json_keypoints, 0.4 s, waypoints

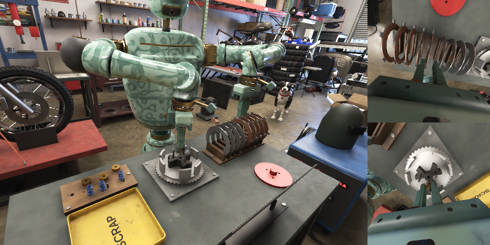R 482 -84 983, 0 -1 -100, 95 -31 0, 13. L 418 215 1028, 0 1 -100, 21 -98 0, 20. Base. Camera 951 -299 1304, -81 39 -43, 40 91 6
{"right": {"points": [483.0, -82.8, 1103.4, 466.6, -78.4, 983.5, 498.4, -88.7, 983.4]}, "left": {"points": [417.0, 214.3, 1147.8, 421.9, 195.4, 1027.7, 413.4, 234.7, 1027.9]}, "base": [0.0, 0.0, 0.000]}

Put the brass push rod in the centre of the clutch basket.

{"right": {"points": [483.8, -82.9, 1086.3, 473.8, -80.6, 966.3, 492.9, -86.6, 966.3]}, "left": {"points": [418.0, 214.8, 1147.7, 422.2, 195.8, 1027.6, 413.7, 235.1, 1027.8]}, "base": [0.2, 0.1, 0.000]}
